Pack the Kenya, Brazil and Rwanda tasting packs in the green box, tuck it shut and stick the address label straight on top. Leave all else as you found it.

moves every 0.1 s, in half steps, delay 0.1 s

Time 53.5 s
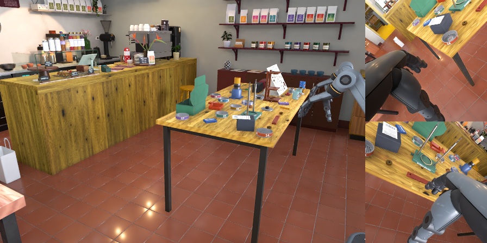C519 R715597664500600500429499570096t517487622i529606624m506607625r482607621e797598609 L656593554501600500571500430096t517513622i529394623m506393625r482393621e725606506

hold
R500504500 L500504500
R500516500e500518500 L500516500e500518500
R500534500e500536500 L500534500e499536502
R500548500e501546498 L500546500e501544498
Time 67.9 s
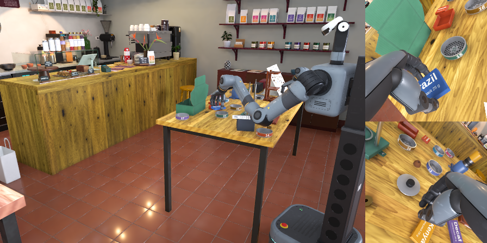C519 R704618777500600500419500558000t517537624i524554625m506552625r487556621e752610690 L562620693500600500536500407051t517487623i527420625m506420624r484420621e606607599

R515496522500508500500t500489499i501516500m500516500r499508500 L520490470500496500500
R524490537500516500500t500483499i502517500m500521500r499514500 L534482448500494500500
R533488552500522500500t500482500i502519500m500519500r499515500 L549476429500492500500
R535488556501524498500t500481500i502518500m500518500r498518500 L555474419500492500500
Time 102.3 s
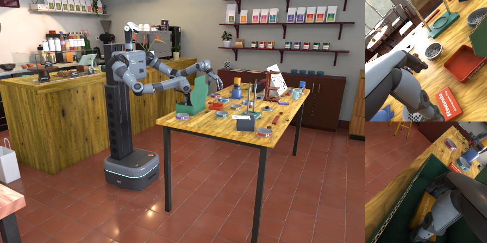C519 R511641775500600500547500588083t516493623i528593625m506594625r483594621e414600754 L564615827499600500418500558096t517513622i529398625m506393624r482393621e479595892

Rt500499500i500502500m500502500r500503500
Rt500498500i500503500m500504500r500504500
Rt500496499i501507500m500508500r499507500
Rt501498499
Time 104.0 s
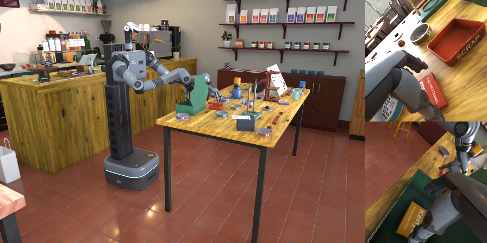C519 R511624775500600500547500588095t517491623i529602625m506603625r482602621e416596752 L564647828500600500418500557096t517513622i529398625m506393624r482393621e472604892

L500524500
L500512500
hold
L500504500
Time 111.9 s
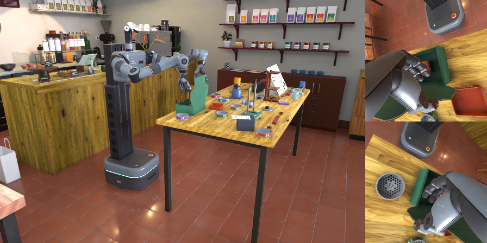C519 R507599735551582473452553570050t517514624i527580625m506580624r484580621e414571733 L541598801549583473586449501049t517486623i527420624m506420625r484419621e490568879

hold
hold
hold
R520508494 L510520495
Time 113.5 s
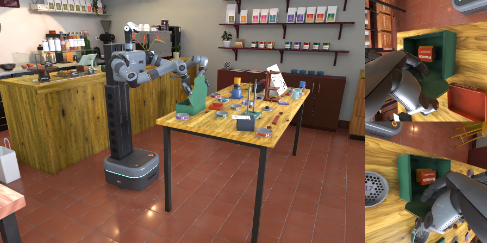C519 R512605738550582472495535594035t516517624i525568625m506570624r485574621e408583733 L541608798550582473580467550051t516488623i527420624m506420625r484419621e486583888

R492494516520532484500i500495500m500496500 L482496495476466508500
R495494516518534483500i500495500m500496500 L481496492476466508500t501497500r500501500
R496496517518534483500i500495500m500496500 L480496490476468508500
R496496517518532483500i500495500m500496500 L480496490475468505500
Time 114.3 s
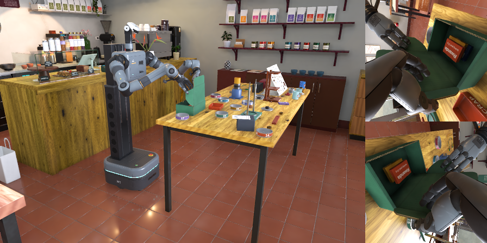C519 R509604745556577469542506591026t516516624i524556625m506560624r485573621e393599735 L532607795556577470551496586051t516488623i527420624m506420625r485421621e476598897

R496518521502510494500m500496500 L479520489495492497500
R496520521502508494500m500495500 L482520488495494497500
R496522521500508493500m500495500 L482520491495494497500t502496500
R492522519497510491500m500495500r500501500 L481518492494494494500
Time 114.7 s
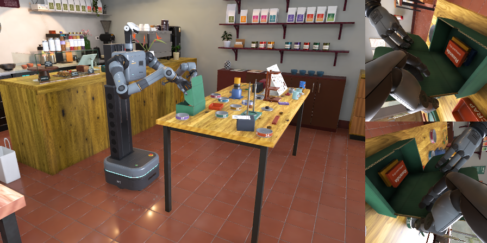C519 R508607749558574466549502587021t516516624i524552625m506555624r485573621e389604737 L528610793559575470546499589049t517486624i527420624m506420625r484420621e472603899

R488520518496510488500t501510499i500496498m500500499r500499500 L477520495494492491500
R485520516492508483500t502520497i499490496m500499498r500497499 L477522499492492483500t501498500r500499500
R484522513487506480500t503528493i499486494m500497497r500496499 L479526503491492477500
R481524514485506476500t503525493i499489495m500496498r500496499 L480528506489494473500t500498499
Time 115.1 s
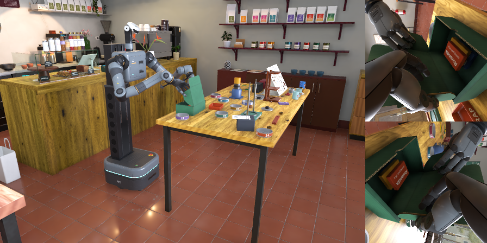C519 R505612752564565458555500583003t516529622i523544622m506552623r485570620e381610741 L524615792569565470540500592049t518486624i527420624m506420625r484420621e465609902

R481528514483506475500t503520493i499490495m500494498 L478530507488494471500
R481530511481506474500t503519494i499488494m500495499r500498500 L477532509488494468500t500498499
R483530511480506475500r500498500 L476530511489496469500
R490520508487504484500t503520494m500496500 L468510520494498480500t501498500
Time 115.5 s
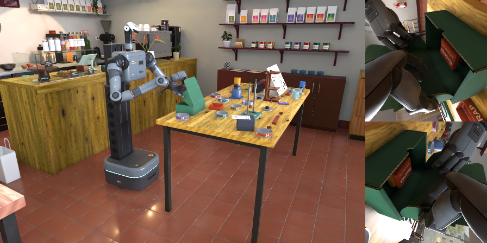C519 R502616754571548449559499581000t516530622i523544622m506547621r486568620e370618750 L520619794581549468536501593050t517487623i527420624m506420625r484420621e451618906

Rt503521493r500498500 L455488528497498493500t501499500i500503500m500503500r500503500
Rt504522493m500496499 L434468535498490513500t500499500i499508500m500508500r501508500
L414456537499480528500i499512500m500512500r501512500
Rm500496498r500498500 L415450528493472536500i499512500m500512500r501512500
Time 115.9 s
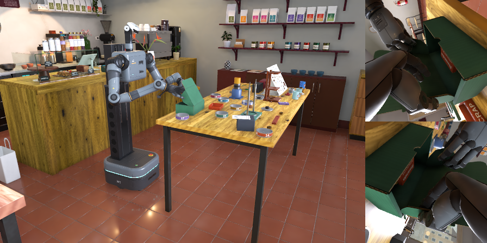C519 R501617755573542446559500581000t516530622i523544622m506546623r486566620e369619752 L506614801582551473529505596042t517486623i526427625m506427625r485427621e441621909

L430454516485468538500i499511500m500512500r501512500
L455460504477464535500t500492500i500501500m500500499r500505500
L473462494470462531500t500498500i500501500m500502500
Rr500498500 L484464487466462526500t500493500i500503500m500503500r500502500e472514448
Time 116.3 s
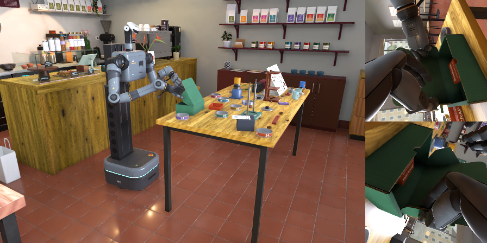C519 R501617755573542446559500581000t516530622i523544622m506546623r486564620e369619752 L495606804573566482504522598031t517483623i525435625m506435624r486436621e429627897

L488464485466462523500t500491500m500504500e504502469
L493466486467462521500t500487500m500503500e518498473
L495466485466462523500t500496500i500503500m500502500e516498468
Rm500495497r500498500 L496466481466462523500t501489497i499508498m500505499e522496459
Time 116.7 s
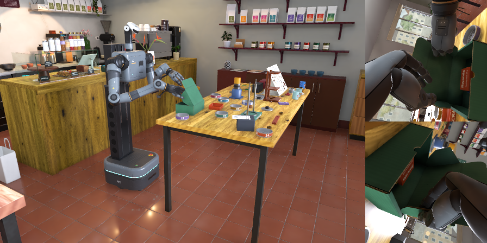C519 R501617755573542446559500581000t516530622i523544622m506546623r486562620e369619752 L493598801565575485471543586017t517472623i525439625m506438625r486438621e431628890

L498464477466462523500t500497500i500499500m500501500e531494453
L508462469467464524500i500498500m500499500e541488438
L519456457468464527500t499500502e555476424
Rr500498500 L537450433471466534500t500496499i500503499m500501499e585454407
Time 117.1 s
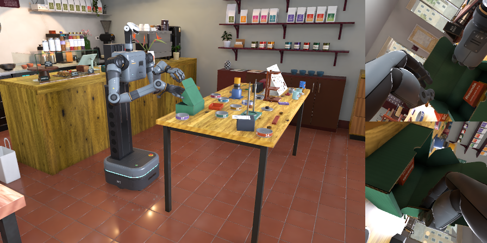C519 R501617755573542446559500581000t516530622i523544622m506546622r486561620e369620752 L494589794553583482438553558013t517469623i525439624m506440624r486438621e440625877

L548446419473472535500t500499500i500499500m500499500e597434406
L536464445483484522500e564452442
L515486481i500498501e525480480
Rt505521493r500498500 L502498501499500502500
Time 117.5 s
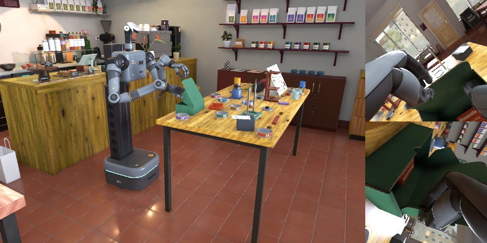C519 R501617755573542446559500581000t516530622i523544622m506546622r486559620e369620752 L500582782541588478422547542011t517467623i525439624m506439624r486438621e453615864

hold
hold
hold
Rm500494497r500498500 L507504490500494500500e508492495
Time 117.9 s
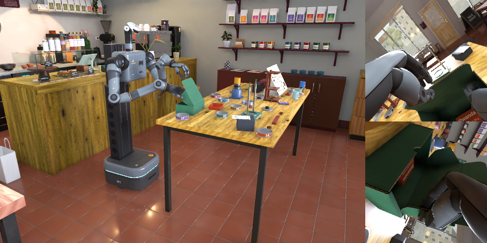C519 R501617755573542446559500581000t516530622i523544622m506546622r487557620e369620752 L500582782541588478422547542012t517467623i525439625m506439624r486438621e453615864

L514504483498488499500t500498500i500503500m500502500r500503500e517486492
L513504487498490499500t500496500i499506500m500504500r501506500e521486497
L508506495t500496500m500505500e517492507
Rr500498500 L503508499t500496500i499506499m500505500r501506500e514494512
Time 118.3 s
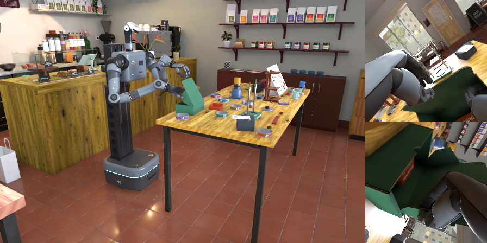C519 R501617755573542446559500581000t516530622i523544622m506546622r487555620e369620752 L502583780543588480420547537007t517465623i524443625m506441624r486442621e457613864

L500510500t500496500i500505499m500505500r500505500e515496514
L495514504t500496500i500504500m500505500e511498519
L490518505t500496500m500504500e507502522
Rr500498499 L487522508t500500499i500499500m500501500r500503500e505502522
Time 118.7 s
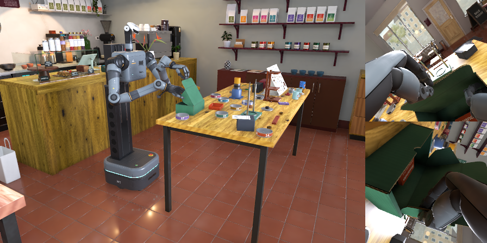C519 R501617755573542446559500581000t516530622i523544622m506546622r487554620e369619752 L501585780543588480420547537000t517461624i524448625m506447625r487448621e459613868

L487524508t500496498i500502498m500500499r500504500e504504524
L488528507t501491497i500505498m500501499e499506521
L490528505t502486495i499508497m500503499
L495520504t501491497i500505498m500501500
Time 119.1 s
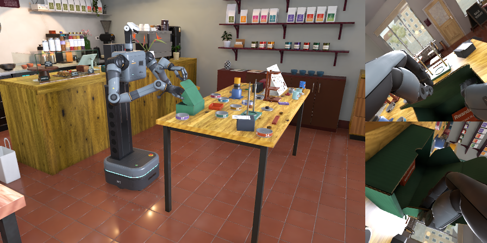C519 R501618755573543446559500581000t517530623i523544622m506546622r487552619e369620752 L498589782543588479420548537000t517459623i524448624m506448623r487452621e459614872

Lt501497499i500502499m500500501
hold
hold
R498498499t502511497i500494497m500497498
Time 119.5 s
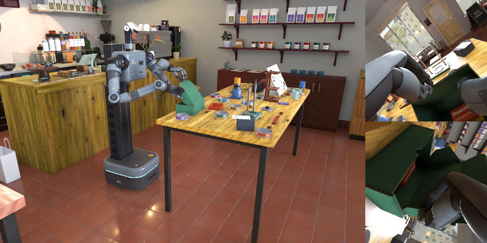C519 R501618755573542446559500581000t517530623i523544622m506546622r487552619e369619752 L497590782543588479420548537000t517458622i524448624m506448624r487453621e459614872

R497498501t500499500i500499500m500499500
R496498502i500501500m500501500r500501500 L504502498502498501500
R491496503t500499500i500502500m500502500r500502500 L504496498
R464488515498500496500t500499499i500505501m500502499r500503500 Li500503499
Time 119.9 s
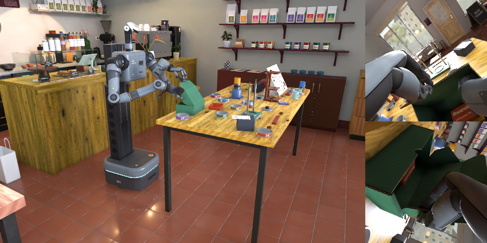C519 R500617755573542446559500581002t517527623i523544623m506547623r487553619e368620752 L498590782543588480420547537000t517458622i524448624m506448624r487453621e459613871

R435480522497500491500t500498500i500505501m500503500r500504500
R422478506503506495500t500493500i502519501m500513501r499510501 L500502500
R427482481513514506500t500493501i502525500m500517502r499511501 Li500504499
R446494458523520520500t500496501i502520500r499510501
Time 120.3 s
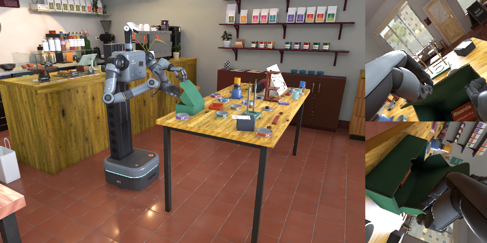C519 R485613756571542444563496578019t517522623i524557624m506558623r486562620e354620755 L497589782543588480420547537000t517458622i524447625m506448624r487452621e459613871

R467502440530522531500t500503500i501507500m500506501r500503501e511490479
R490506424532520538500t500499500i500504501m500506501r500505501e542482458
R511508414531512540500t500493500i501508500m500511500r499510501e560470441
R544512404527500532500t500486500i501514500m500516500r499515500e574458434
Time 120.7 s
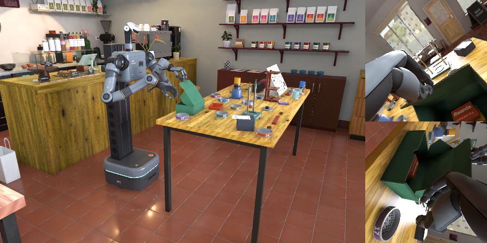C519 R481615741550570449573498568032t517521623i526569624m506569625r485569621e361616746 L498589782543588480420547537000t517459623i524448625m506448624r487452621e459613871

R573512407521488523500t500487500i501514500m500514500r499512500e590450439 Lt501496499
R602512428520482520500t500493500r499509500e616444451
R618510458519482522500t500499500e637440470
R622510482517482521500e642436491
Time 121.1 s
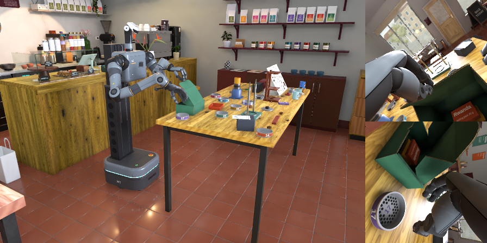C519 R501618726540585466566499575057t516509623i527583624m506582625r484583621e385604736 L498589782543588481420547537000t517459623i524448625m506448624r487452621e459613871

R618510496516484520500e639430510
R602524526513484516500
R585540563512484515500
R570554591512486515500
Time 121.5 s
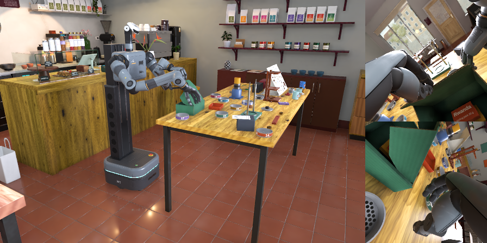C519 R522623731532593481557498582056t517510623i527583624m506583625r484583621e412591741 L498589782543588481420547537000t517459623i524448625m506448624r487452621e459614871

R559558600510486514500
R532548586506490509500 L496518502497500493500
R501530560504494505500 L487536506493500486500
R486516532 L480550508492500480500
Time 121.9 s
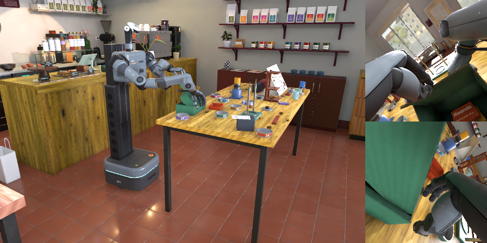C519 R529632749526596488551497586055t517510623i527581624m506583625r484583621e421589750 L496593783549584477423554535000t516459623i524448625m506448624r487453620e458615875

R491508513 L478554507491500477500
L487562506489500473500r500499501
L495566504486500470500m500501499e488508566
Ri500503500 L499564502486502470500m500502499e493502558
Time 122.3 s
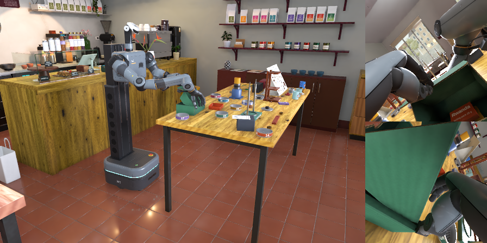C519 R529632750525596489551496586055t516510623i527581624m506583625r484583621e421590750 L493602784563572472434569529000t516459623i524449624m506447624r488454621e454619888

L499562502486502470500r500499500e496498546
L501560498489502473500
Ri500504500 L507558497492502483500
L514548493499502502500t501495498r500496500
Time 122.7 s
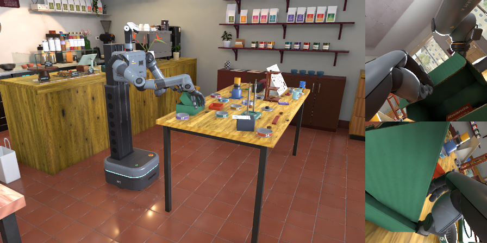C519 R529632750525596489551496586055t516511623i527582624m506583625r484583621e421590750 L493613784575557466448582524000t516459623i524449624m506447624r487453621e454618895

Ri500504501 L524536489509500523500t501494498i500504498
R491478511t501500500 L521520490511500524500t502493498i500505498
R483442522 Lt502492498i500506498m500502500
R476416537i500501500 Lt502491497m500502499r500499500
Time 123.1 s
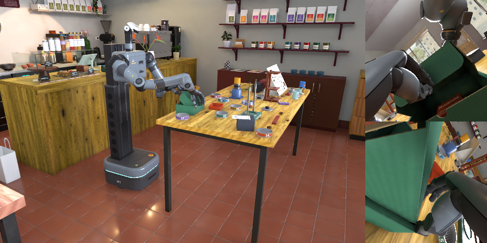C519 R527627753525596489551497586057t517511623i527585625m506583625r484583621e419591749 L496619782567567469439574528000t516458623i524448624m506448624r487449621e453619893

R469416547i500499499 Lt502490497i499507498m500503499
R470440542i500498499 Lt502489496i499508497m500503498
R473470530t499500500
R475496520i500499500 Lt502497499i500504499m500501500
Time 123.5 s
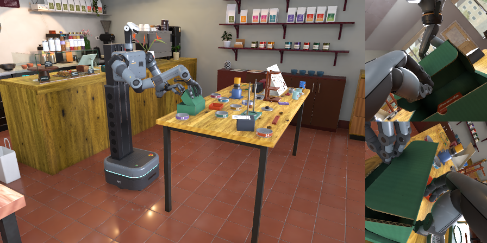C519 R521613761526596488551497586056t517511623i527583625m506583625r484583621e415594747 L496619782568567469439574528000t516457623i524449625m506450623r487449621e453619893

R478510515 Lt501500500i500501500m500499501
R485514509 Lt501499499
R491514503 Li500502499
Lm500498501
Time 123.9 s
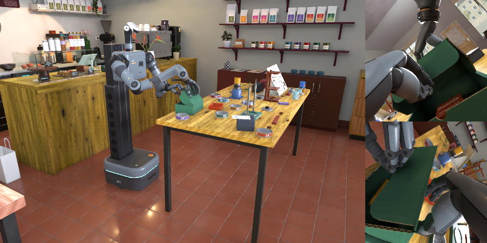C519 R518613763526596489551496586055t516511623i527583625m506583625r484583621e412596746 L496619782568567469439574528000t516460623i524449625m506451623r487448621e453619893

hold
hold
hold
R490514505498496503500 L500496500500498500500
R483516508 L496496502500496500500
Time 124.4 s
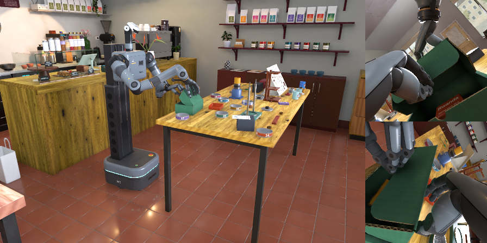C519 R518614763526596489551496586056t516511623i527583625m506583625r484583621e412596746 L496619782568567469439574528000t516460623i524449625m506451623r487448621e452619893

R480520508498496503500 L493504503499498497500
R484524506 L492516502498500496500
R487526506499496504500 L493526503497500493500
R490528505500498507500 L494528501495500492500
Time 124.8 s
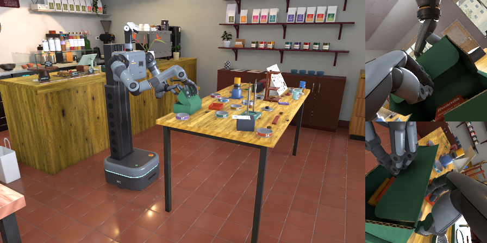C519 R515615765526596489550496587056t516511623i527583625m506583625r484583621e409599746 L494621783569566470440575526000t516460623i524449624m506451623r487448621e451620893

R491530503501498513500i500500501 L497526501497500491500
R491530503502498516500 L496524502497502491500i500501500
R492530505499498516500 L495520504495502490500
R494530506495500518500i500499500 L494512501495500490500m500498501
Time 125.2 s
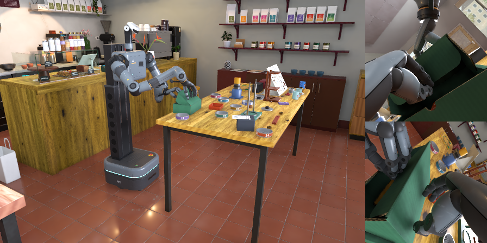C519 R513618766519598492550498587056t516511623i527583625m506583625r484583621e410598746 L492627784574559468446581524000t516460623i524449625m506451623r487448621e450620895

R496526502 L497506501495500492500
Li500501499
R497520498497498505500
hold
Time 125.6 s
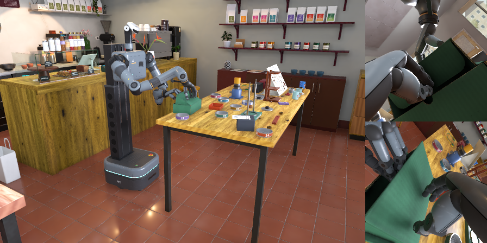C519 R512619766515598491551500586055t516511623i527582625m506583625r484583621e411597747 L492628784576556467449583522000t516460623i524449625m506452623r487448621e450620895

L503498499
R493522503497500505500 L492498505500502500500t500497499
R488526507497504508500 L482498510500506500500e503496517
R488528507495502511500 L482498510i500502499e505496515
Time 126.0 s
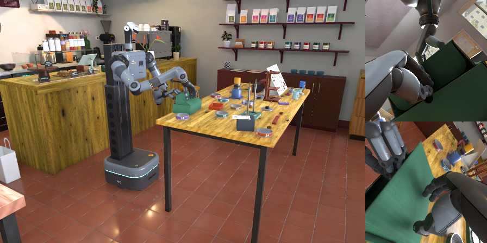C519 R512620766513599491552501585055t516511623i527582625m506583625r484583621e411598747 L489628785575556465449583523000t516460623i524449624m506452623r487448621e450620897

R491526506495500516500 L487496506
Ri500501500 L494498501
Lt501497499i500502500
Ri500502500
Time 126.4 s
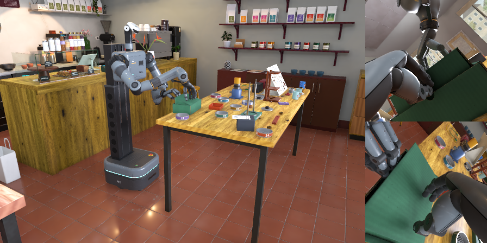C519 R511621767508599489553505585055t516511623i527582624m506583625r484583621e412597747 L487628786575556465449583523000t516461623i524450624m506452623r487448621e450620898

Li500501500
Ri500502501 L503496499500500500500
R495522504496498509500 L491492506502500501500
R494526506496498514500 L477486516502500504500
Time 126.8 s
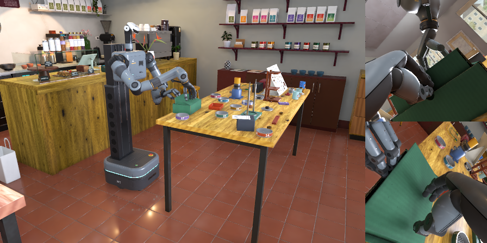C519 R511622767507599489553506584055t516511623i527582625m506583625r484583621e413597747 L486627787575557465449583524000t516461623i524450624m506451623r487448621e449620899

R495526504i500502500 L474480529507500514500
R498522503i500502500 L475476534509500523500
R499524502 L485482523506500516500
R499524502i500503500 L498492506506502506500
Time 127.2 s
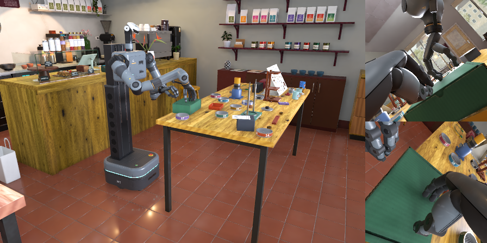C519 R510626768503599488552509585055t516511623i527582625m506583625r484583621e413597748 L481623793568566468440575528000t516460623i524449624m506449624r487448621e446621904

R501522498 L522492495518510505500
R499526497 L541488489533518507500e542478501
R499526497 L554486487539524509500e557468501
R501522496t500498500i501507500m500502500r500502500 L556488487541528510500e561462502
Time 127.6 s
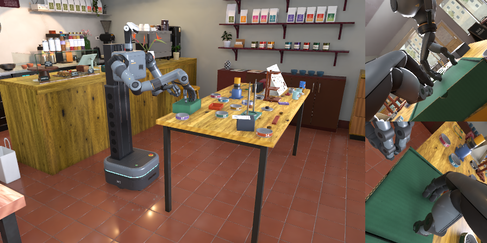C519 R510626768504599489552507585055t516511623i527581624m506583625r484583621e413597748 L488622792561575475441564550000t516460623i524449624m506449624r487448621e453617904

R501504496 L558492488541532510500e565454502
R499484490496502502500t500503500i500499501m500497500r500497500 L560494489542532513500e569446500
R495460463497518493500t501510500i499491500m500490500r501491500 L559496493538532515500e569438500
R485448428498534484500t501512500i499488500m500488500r501488500 L554496497537534517500
